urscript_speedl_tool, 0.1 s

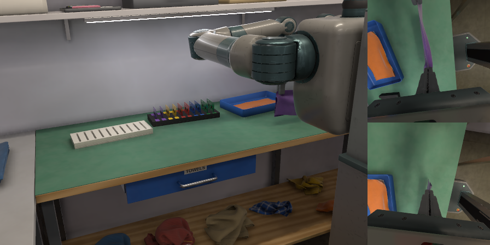R 573 379 1454, 1 100 -1, 35 -1 -94, 2. L 386 379 1382, 0 100 0, 35 0 -94, 2. Base. Camera 534, -1 34 94, 100 4 0

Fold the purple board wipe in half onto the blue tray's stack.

speedl(in_tool([-0.019, -0.072, -0.016, 0.09, 0.04, 0.00]), a=5) # right
rq_move(248) # right
speedl(in_tool([-0.014, -0.063, -0.011, 0.09, -0.02, 0.00]), a=5) # left
rq_move(246) # left
set_base([0.000, 0.000, 0.00])
